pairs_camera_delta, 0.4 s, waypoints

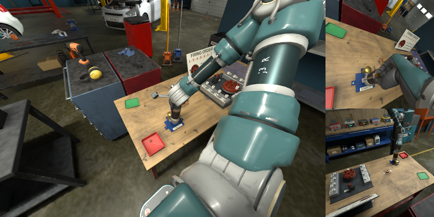R 55 -11 646, 0 64 77, 5 -77 64, 3, tips 16 33 124, 16 55 126, 6 45 63, -10 42 56, -22 42 51. Base. Head -38 50. Camera 1550, 0 -64 -77

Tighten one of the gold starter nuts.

position x=+1 y=+3 z=-1 rotation rx=-0.7 ry=+32.9 rz=+39.7 grip=-3 thumb thumb_x=+2 thumb_y=+10 thumb_z=-3 index index_x=+2 index_y=-13 index_z=-5 middle middle_x=+0 middle_y=+0 middle_z=+0 ring ring_x=+0 ring_y=+0 ring_z=+0 little little_x=+0 little_y=+0 little_z=+0 | base forward=+0 left=+0 turn_left=+0.0 | head pan=+0.1 tilt=+0.0
